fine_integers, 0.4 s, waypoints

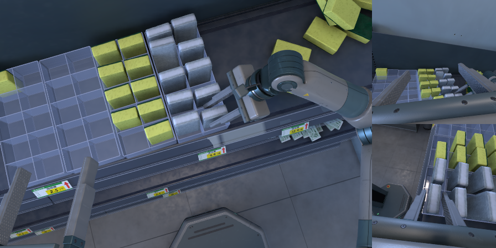R 592 -62 1255, -2 57 -82, 100 3 -1, 42. L 503 251 1612, 86 -33 -38, -16 -90 40, 128. Camera 416 57 2171, 18 -5 -98, -28 -96 -1
59203,-6204,125509,-18440,-18924,-5752,4153,50334,25077,161223,22987,971,14166,12800

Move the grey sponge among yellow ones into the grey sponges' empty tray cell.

57300,-8874,133950,-18454,-18939,-5779,6254,50327,25075,161232,22984,963,14181,12800
